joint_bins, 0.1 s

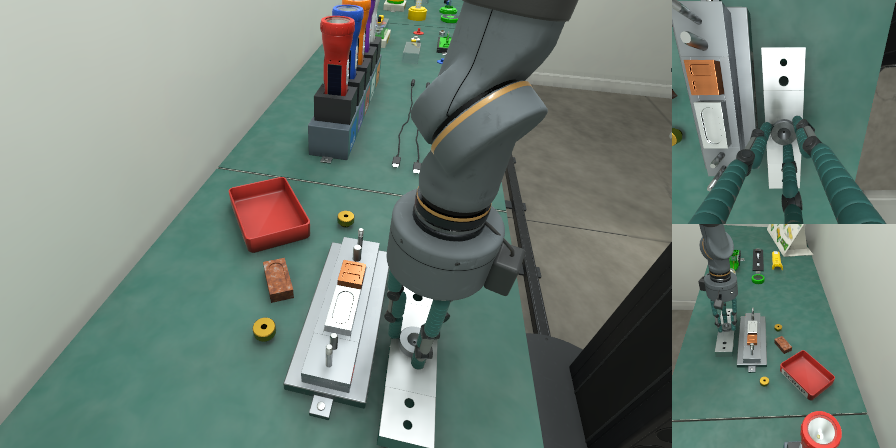R joints -6 -44 63 109 -3 10 -86, 431 277 40, -1 -1 -100, -73 -69 1, 39. Torso joints 863. Camera 472 563 462, 16 -73 -66, -97 -24 2

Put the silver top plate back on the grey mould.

129 127 122 132 127 130 128 59 128
